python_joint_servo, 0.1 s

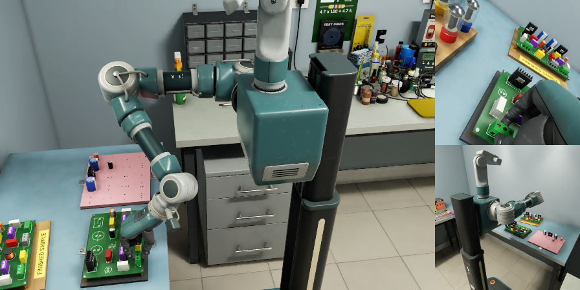R joints 93 6 -122 124 -141 85 -47, 390 91 40, 6 5 -100, 100 -2 6, 1, tips 16 35 124, 17 58 125, 6 45 63, -11 43 56, -22 42 51. Torso joints 666. Base. Camera 295 856 885, -12 -82 -56, -99 14 0
arm.servo_j([1.624, 0.100, -2.129, 2.158, -2.464, 1.489, -0.813])
arm.gripper.move(0.001)
arm.move_thumb(0.016, 0.035, 0.124)
arm.move_index(0.017, 0.058, 0.125)
arm.move_middle(0.006, 0.045, 0.063)
arm.move_ring(-0.011, 0.043, 0.056)
arm.move_little(-0.022, 0.042, 0.051)
torso.move(0.666)
base.move(0.000, 0.000, 0.000)

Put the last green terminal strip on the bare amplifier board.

arm.servo_j([1.624, 0.101, -2.131, 2.159, -2.465, 1.488, -0.812])
arm.gripper.move(0.000)
arm.move_thumb(0.018, 0.051, 0.119)
arm.move_index(0.019, 0.041, 0.119)
arm.move_middle(0.006, 0.044, 0.063)
